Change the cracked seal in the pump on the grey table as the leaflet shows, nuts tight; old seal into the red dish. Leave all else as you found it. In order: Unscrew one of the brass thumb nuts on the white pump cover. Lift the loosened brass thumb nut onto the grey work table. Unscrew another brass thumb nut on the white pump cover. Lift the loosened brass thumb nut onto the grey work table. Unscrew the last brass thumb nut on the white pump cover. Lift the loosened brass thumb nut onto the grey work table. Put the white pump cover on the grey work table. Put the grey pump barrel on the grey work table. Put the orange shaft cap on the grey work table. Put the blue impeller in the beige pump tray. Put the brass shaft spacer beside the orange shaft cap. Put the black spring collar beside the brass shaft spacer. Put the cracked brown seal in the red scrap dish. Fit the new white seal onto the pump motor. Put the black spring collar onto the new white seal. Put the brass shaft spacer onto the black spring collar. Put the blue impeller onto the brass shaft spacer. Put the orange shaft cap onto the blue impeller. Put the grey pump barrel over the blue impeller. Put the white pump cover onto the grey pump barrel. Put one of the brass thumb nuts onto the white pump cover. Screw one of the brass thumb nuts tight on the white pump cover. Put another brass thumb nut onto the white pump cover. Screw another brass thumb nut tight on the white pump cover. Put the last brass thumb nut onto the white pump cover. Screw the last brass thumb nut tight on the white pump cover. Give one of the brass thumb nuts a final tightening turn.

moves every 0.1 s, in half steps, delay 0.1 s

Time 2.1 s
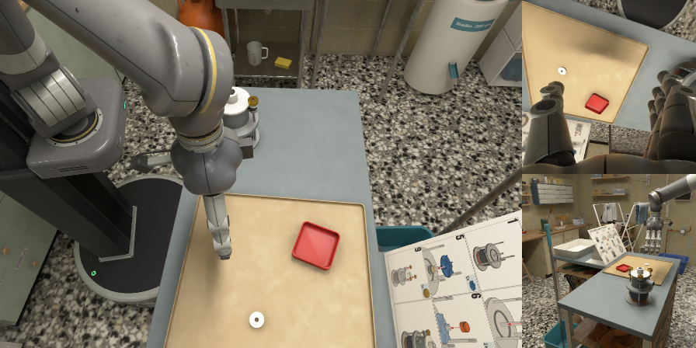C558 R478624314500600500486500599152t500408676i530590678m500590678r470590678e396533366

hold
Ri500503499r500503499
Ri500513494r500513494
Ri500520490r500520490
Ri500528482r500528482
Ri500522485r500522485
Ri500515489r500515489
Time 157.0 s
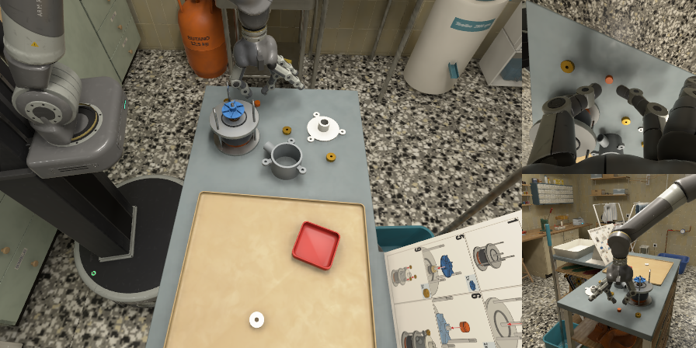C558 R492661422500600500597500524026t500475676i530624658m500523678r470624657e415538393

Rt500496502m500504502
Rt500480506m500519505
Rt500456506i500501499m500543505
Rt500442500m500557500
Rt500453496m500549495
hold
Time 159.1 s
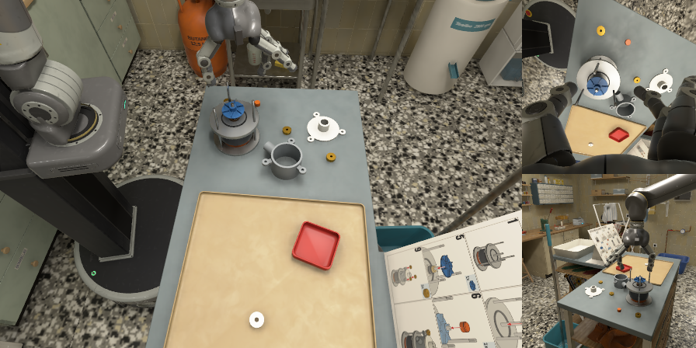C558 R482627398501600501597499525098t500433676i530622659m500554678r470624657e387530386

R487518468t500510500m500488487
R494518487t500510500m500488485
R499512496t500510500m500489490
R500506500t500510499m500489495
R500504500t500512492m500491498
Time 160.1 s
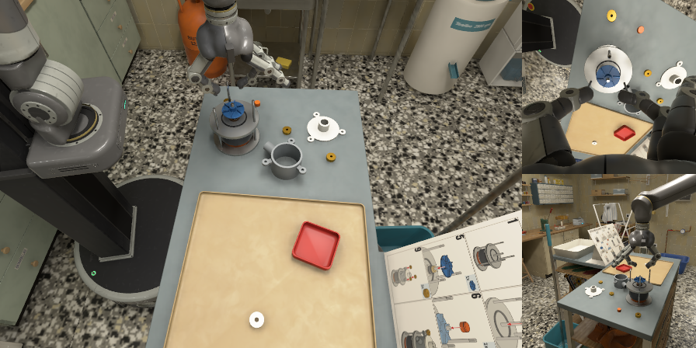C558 R479630391500600500597500525036t500466659i530622659m500525660r470624657e385530385

Rt500505500
Rt500495503m500496499r500500501
Rt500503501i500504497m500500501
R500506500m500501500
R500520500t500505499i500502498
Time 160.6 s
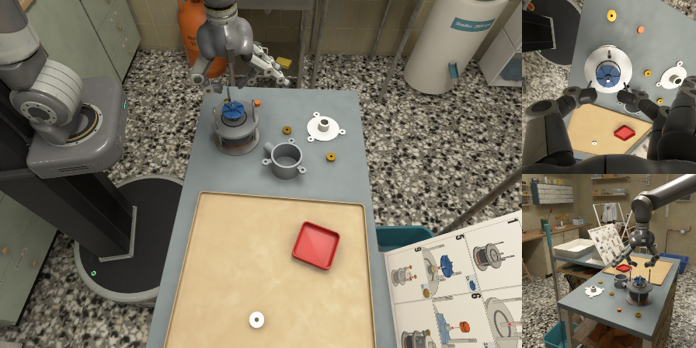C558 R479630391500600500597500525031t500469659i530624658m500523660r470625657e385530385

R500534500m500501500
R500546500
R500546500
R500540500
R498530501
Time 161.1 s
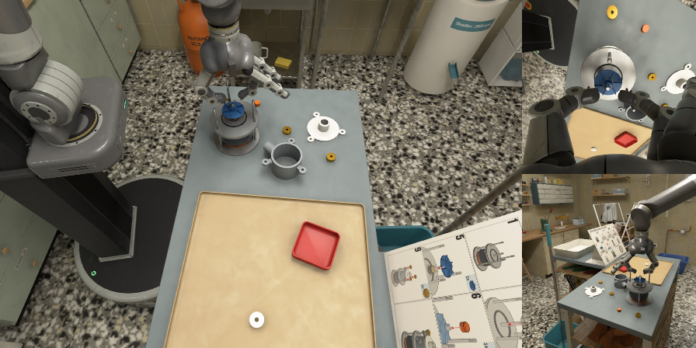C558 R479640391499600500597501525029t500473658i530625657m500525660r470624657e389530385

R500516500
R500506500
R500504500
hold
hold
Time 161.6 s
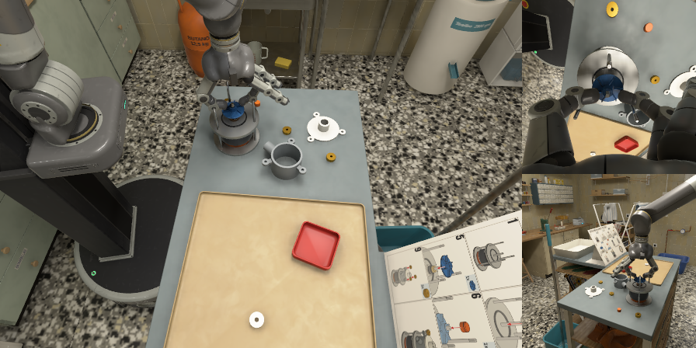C558 R479645391500600500597500525029t500473658i530625657m500525660r470624657e391531385

R499500498
hold
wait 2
Rt500504500m500495500
hold
Rt500504500m500495500
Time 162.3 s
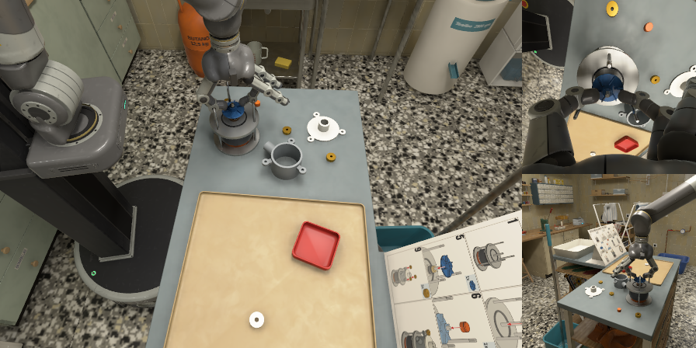C558 R479645391500600500597500525025t500474658i530625657m500523660r470624657e391531385

Rt500504500m500495500
Rm500495500
Rt500503500m500495500
Rt500504500m500495500
Rt500504500m500495500
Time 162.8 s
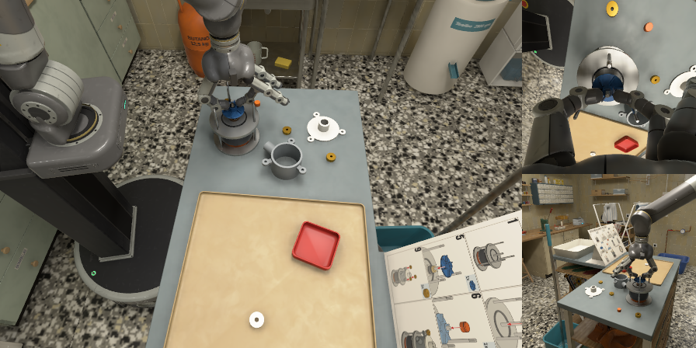C558 R479645391500600500597500525014t500478658i530625657m500516660r470624657e391531385

Rt500504499m500495500
Rt500500499m500499499
Rt500502498i500498502m500495497r500498501
Rt500505497i500493506m500492495r500495505
Rt500507496m500490494r500493506
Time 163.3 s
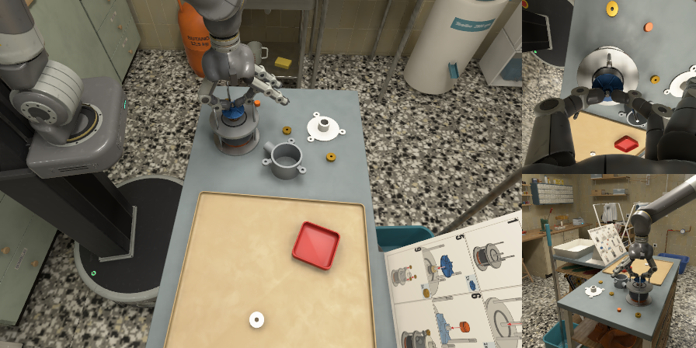C558 R479645391500600500597500525010t500480658i530625657m500513660r470624658e391531385

Ri500493506r500492506
R500492500i500492506m500489494r500492506
R500476500i500492506r500492506
R500456500i500492506r500492505
R500438500i500492505r500492505
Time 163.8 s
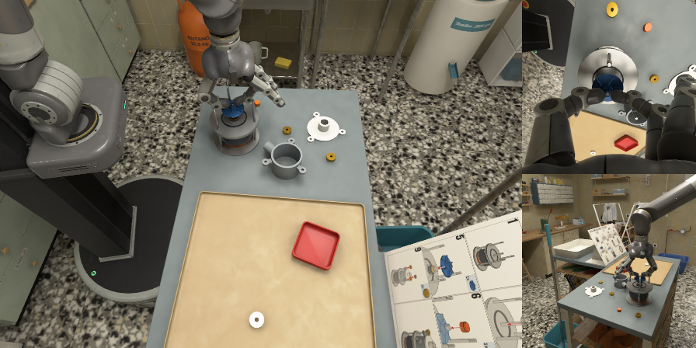C558 R479641391500600500597500525009t500480658i530612667m500513660r470612667e388530385

R498430494500502500500t500508496r500492505
R499432482500504500500i500497502r500492505
R499446459500506500500i500496502r500492504
R498464434501508502500
R498484411501512502500
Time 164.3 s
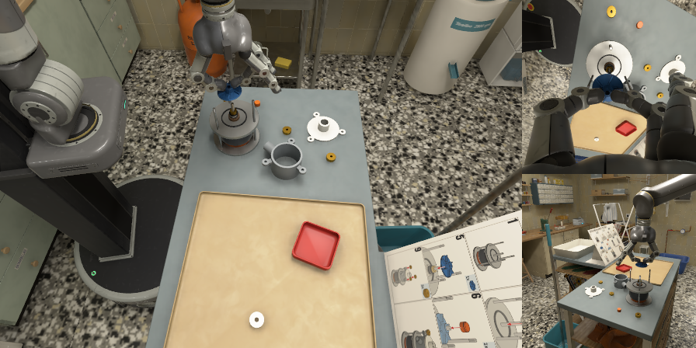C558 R478624384501600500598499521009t500481659i530604672m500513660r470599675e382530384

R497498393500518500500i500497502r500496501
R495508383500522500500i500496502
R494514379498524501500
R497530385498524501500i500499500
R497550393500526500500i500499500
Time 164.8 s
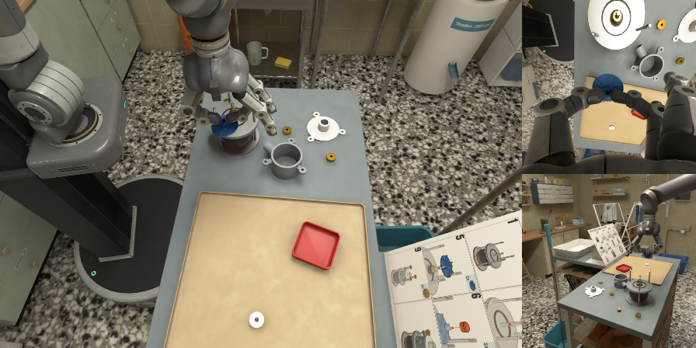C558 R477625356500600500600500505009t500481659i530599675m500513660r470594676e385530382

R497570405499526498500i500498501
R496590424497524497500
R495602445497522497500i500497501
R499604465497518497500
R499598480497514497500
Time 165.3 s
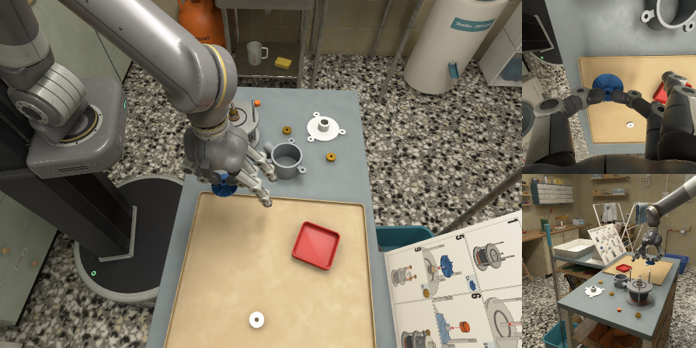C558 R477649331501600500598499479009t500481659i530595676m500513660r470594676e402534374

R499586490499510496500
R499570496498508494500
R500556500
R501538502
R501524502
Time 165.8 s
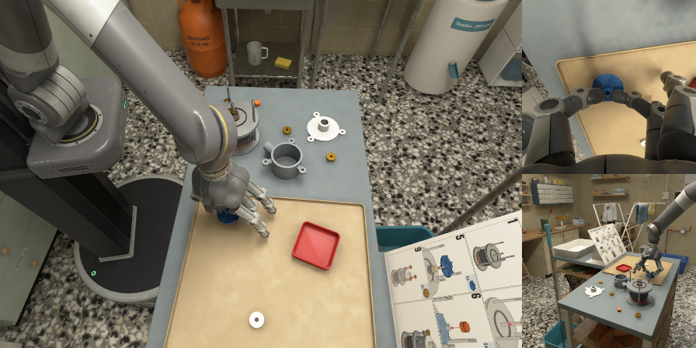C558 R476669329503600499596497472009t500481659i530595676m500513660r470594676e411537371

R499512502
R501504502
R501502502
hold
hold
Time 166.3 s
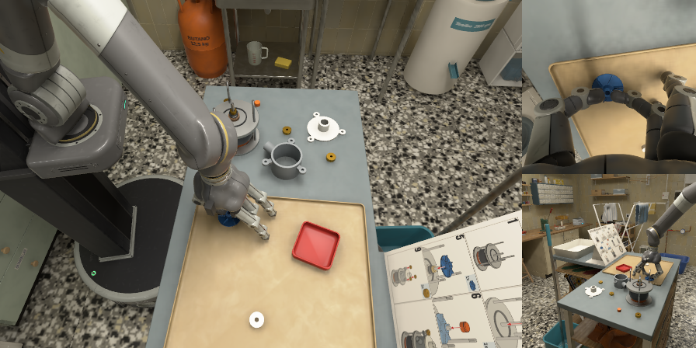C558 R477671329504600499596496472009t500481658i530595676m500513660r470594676e411538371

hold
Rt500504498m500494497
Rt500500499m500499500
Rt500498500m500502500
Rt500497500m500503500
Rt500495500m500505500
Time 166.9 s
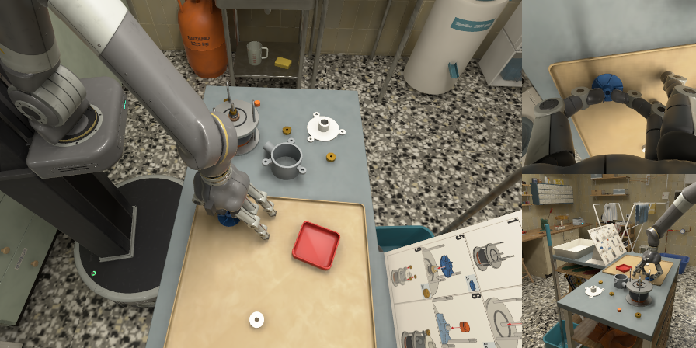C558 R477671329504600499596496472009t500480658i530595676m500513661r470594676e411538371

Rt500492500i500514492m500511500r500514493
Rt500494500i500517491r500517491
Rt500497500i500517490r500521488
Ri500515490r500515490
Ri500513490r500512491
